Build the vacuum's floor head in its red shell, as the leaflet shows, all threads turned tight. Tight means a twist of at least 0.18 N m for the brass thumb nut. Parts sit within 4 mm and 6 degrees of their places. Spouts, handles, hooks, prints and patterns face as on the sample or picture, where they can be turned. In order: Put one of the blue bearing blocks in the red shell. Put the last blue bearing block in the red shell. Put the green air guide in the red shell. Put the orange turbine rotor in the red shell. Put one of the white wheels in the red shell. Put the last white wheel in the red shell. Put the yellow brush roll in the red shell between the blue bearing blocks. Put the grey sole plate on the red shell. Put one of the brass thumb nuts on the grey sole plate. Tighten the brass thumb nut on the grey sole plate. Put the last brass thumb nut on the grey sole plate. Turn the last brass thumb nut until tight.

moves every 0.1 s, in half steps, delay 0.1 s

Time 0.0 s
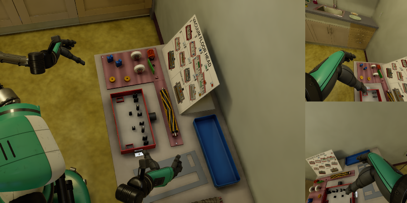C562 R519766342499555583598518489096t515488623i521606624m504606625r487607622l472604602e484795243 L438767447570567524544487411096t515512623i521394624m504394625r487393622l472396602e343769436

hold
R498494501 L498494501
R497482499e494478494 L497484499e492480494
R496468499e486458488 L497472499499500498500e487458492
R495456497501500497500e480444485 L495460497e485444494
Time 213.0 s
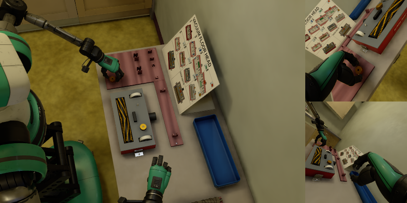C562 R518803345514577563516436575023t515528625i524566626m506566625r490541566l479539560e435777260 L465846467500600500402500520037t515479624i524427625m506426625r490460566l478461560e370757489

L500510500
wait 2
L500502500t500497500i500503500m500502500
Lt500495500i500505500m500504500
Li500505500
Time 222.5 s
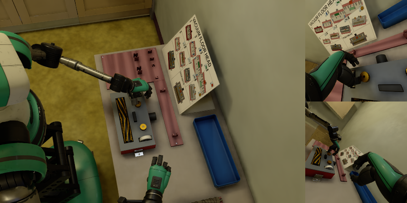C562 R518803345514577563516436575023t515528625i524566626m506566625r490541566l479539560e435778260 L504837435503600498416502446038t509481624i523427626m507427625r490460566l479461559e404791460

L517498474t508497500e521498487
L507500470t507502501
L495502472t505506501
L486502477t502508502
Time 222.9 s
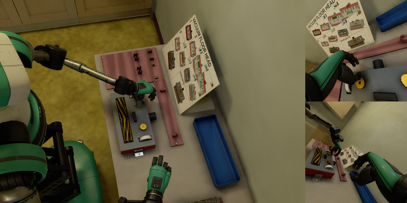C562 R518803345514577563517436575023t515528625i524566626m506566625r490541566l479539560e435777260 L508837430504600498416502446027t518470623i523427626m507427625r490460566l479461559e409791457

L478502484t500510502
L473502494t497511502
L472502505t496510501
L475500514t493508500
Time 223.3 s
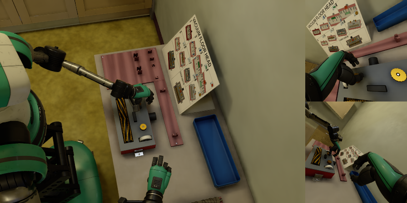C562 R518803345514577563517436575023t515528625i524566626m506566625r490541566l479539560e435777260 L504837427504600497416502446034t522476624i523427626m507427625r490460566l479461559e406792457

L484500522t492504500
L492500528t492501500
L503500528t494497500
L513500525t496495499
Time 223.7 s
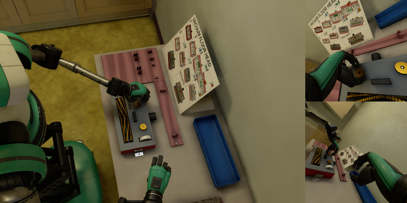C562 R518803345514577563516436575023t515528625i524566626m506566625r490541566l479539560e435777260 L500837431504600497416502446045t516487625i523427626m507427625r490460566l479461559e403792460

L522500516t498493499
L525500506t501492499
L526498496t504491500
L522498484t507492500
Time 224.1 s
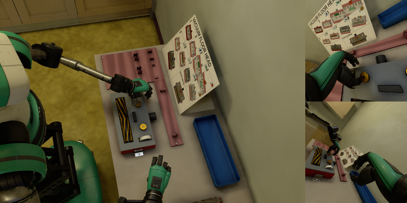C562 R518803345514577563516436575023t515528625i524566626m506566625r490541566l479539560e435777260 L504837435503600498416502446042t508484624i523427626m507427625r490460566l479461559e404791460

L517498474t508495501
L508500468t509500501
L496502468t509504501
L483502474t506508502
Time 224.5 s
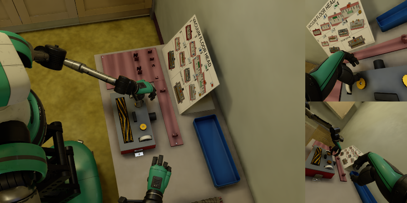C562 R518803345514577563516436575023t515528625i524566626m506566625r490541566l479539560e435777260 L508837432504600498416502446028t513470623i523427626m507427625r490460566l479461559e408791457

L475502483t503510502
L472504492t499511502
L472504503t496510501e480498517
L474502511t494508500
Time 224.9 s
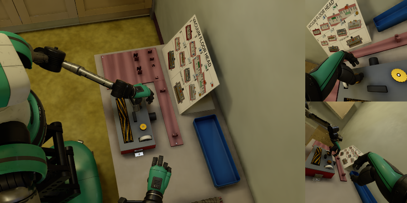C562 R518803345514577563517436575023t515528625i524566626m506566625r490541566l479539560e435777260 L504837427504600497416502446034t522476625i523427626m507427625r490460566l479461559e406793456

L485502511t492505500
L494502506t492501499
Lt493498499
Lt495496499
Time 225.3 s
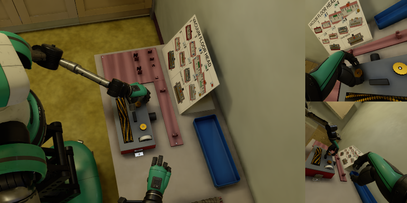C562 R518803345514577563516436575023t515528625i524566626m506566625r490541566l479539560e435777260 L501837429504600497416502446043t517486625i523427626m507427625r490460566l479461559e404792459

Lt496495500
Lt498494500
Lt499493500
hold
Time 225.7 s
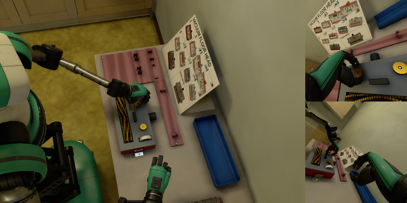C562 R518803345514577563516436575023t515528625i524566626m506566625r490541566l479539560e435777260 L501837429504600498416502446042t513485625i523427626m507427625r490460566l479461559e404792459

L501498508t500492499
L498498520t500492499
L502500525t501491499
L511500526t501490499
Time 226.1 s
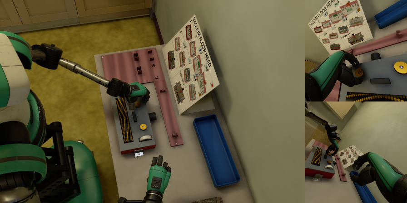C562 R518803345514577563516436575023t515528625i524566626m506566625r490541566l479539560e435777260 L500837430504600498416502446042t513484625i523427626m507427625r490460566l479461559e403792460

L519498519t503489499
L525498511t505489499
L527498499
L526498489t505497499
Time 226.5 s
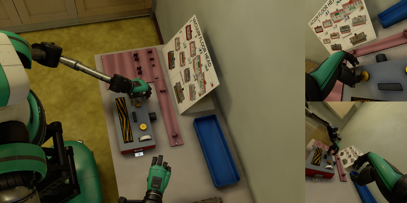C562 R518803345514577563516436575023t515528625i524566626m506566625r490541566l479539560e435777260 L503837435504600498416502446034t512476624i523427626m507427625r490460566l479461559e404791461

L518498479t505501500
L510500473t505504501
L501500472t504507501
L491502473t502509502
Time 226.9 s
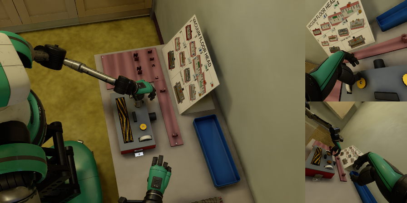C562 R518803345514577563516436575023t515528625i524566626m506566625r490541566l479539560e435777260 L507837432504600498416502446028t516470623i523427626m507427625r490460566l479461559e408791457

L480502479t500510502
L475502487t498511502
L472502499t496510501
L471502509t494508500
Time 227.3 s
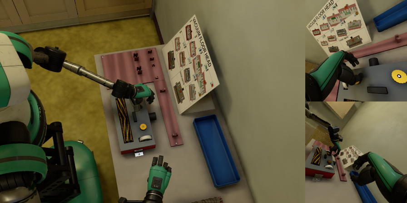C562 R518803345514577563517436575023t515528625i524566626m506566625r490541566l479539560e435777260 L505837427504600498416502446034t521476624i523427626m507427625r490460566l479461559e407792456

L479502513t493505500
L490502509t493501500
Lt494499500
Lt495496500
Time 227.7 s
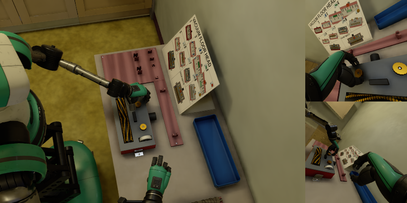C562 R518803345514577563516436575023t515528625i524566626m506566625r490541566l479539560e435777260 L501837429504600498416502446044t516486625i523427626m507427625r490460566l479461559e403792458

Lt497495500
L498500501t498494499
Lt499493499
L499500504t500492499
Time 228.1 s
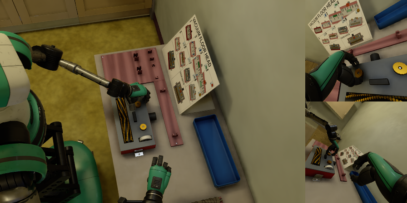C562 R518803345514577563516436575023t515528625i524566626m506566625r490541566l479539560e435777260 L501837429504600498416502446043t513485625i523427626m507427625r490460566l479461559e403792458

L498500513t500492499
L500500519t501492499
L503500522t501491499
L509498522t502490499
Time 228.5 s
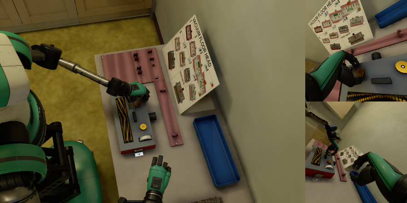C562 R518803345514577563516436575023t515528625i524566626m506566625r490541566l479539560e435777260 L500837431504600497416502446041t512483624i523427626m507427625r490460566l479461559e402792459

L516498518t503490499e509492508
L522498510t504491499e514492504
L523498501t505493499
L521498501498496501500t505496500
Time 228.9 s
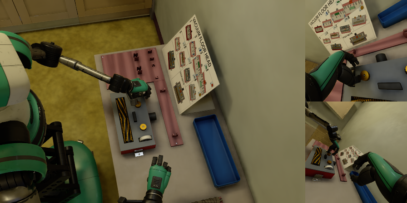C562 R518803345514577563516436575023t515528625i524566626m506566625r490541566l479539560e435778260 L503837435504600498416502446034t512476624i523427626m507427625r490460566l479461559e404791461

L523494511497486499500t506499500
L525492513499478498500t505502501
L525496492500476500500t500505501
L519498468500476500500t498506501
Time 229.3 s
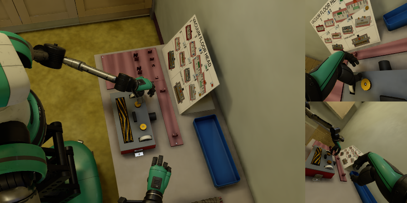C562 R518803345514577563516436575023t515528625i524566626m506566625r490541566l479539560e435777260 L508836437504600497421502439031t517473623i523427626m507427625r490460566l479461559e408791458

L502498455500476500500
L484498457501476502500
L466500467501476502500
L455500479500476500500
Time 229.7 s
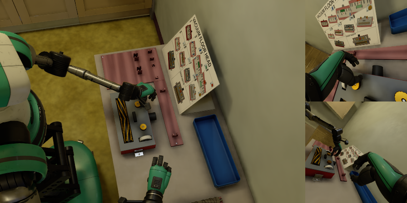C562 R518803345514577563516436575023t515528625i524566626m506566625r490541566l479539560e435777260 L508836428504600498435501424037t515479624i523427626m507427625r490460566l479461559e413794448

L450500495500476500500
L456500506500480500500
L477500506
L494500502501496502500
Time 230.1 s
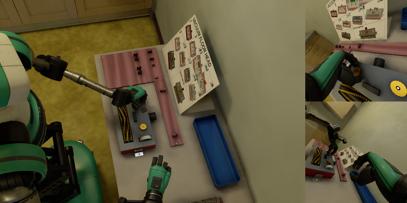C562 R518803345514577563516436575023t515528625i524566626m506566625r490541566l479539560e435777260 L499836427505600499447502415037t515479624i523427626m507427625r490460566l479461559e408796447

hold
hold
L502504499t500495500i500506500m500504500
L502508499t500494500m500505500
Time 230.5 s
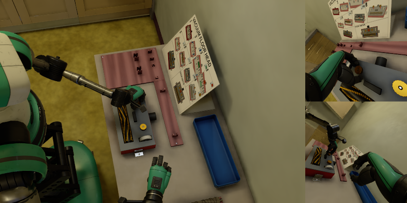C562 R518803345514577563516436575023t515528625i524566626m506566625r490541566l479539560e435777260 L498836427504600499448502414037t515479624i523427626m507427625r490460566l479461559e408796447

L502506499i500507500
L500502500t500495500i500507500m500505500
Lt500496500i500507500m500505500
Lt500501500i500502499m500505500
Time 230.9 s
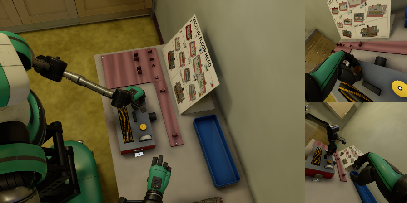C562 R518803345514577563516436575023t515528625i524566626m506566625r490541566l479539560e435777260 L498837427504600499448502414025t515474625i524434626m507432625r490460566l479461559e409796447

Lt500495498i499505498m500501499
Lt501486496i499508497m499504498r500500498l500500498
Lt502478494i498512497m499507497r500500497
Lt502478493i498513496m499509496l501500497
Lr500500497
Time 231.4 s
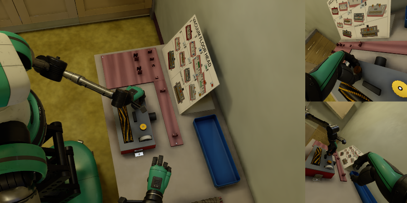C562 R518803345514577563516436575023t515528625i524566626m506566625r490541566l479539560e435777260 L498837427504600499448502415022t515472624i524436626m506434625r490460564l479461558e409796447

Lr500500497l501499498
L500500500500504500500m500509497l500500498
L500500500502516499500r500500497l500500498e494494521
L500498500502530499500
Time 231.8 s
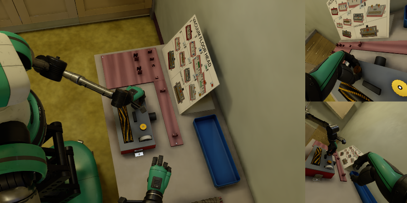C562 R518803345514577563516436575023t515528625i524566626m506566625r490541566l479539560e435777260 L498837427504600499446502416021t515471624i524436626m506435625r490460561l479460555e408796447

L502498499502538499500i498513496r500499497l500499498
L502498499501538497500
L502498499501538497500
L504498499502540499500t498479493m500507497r500499498l500499498
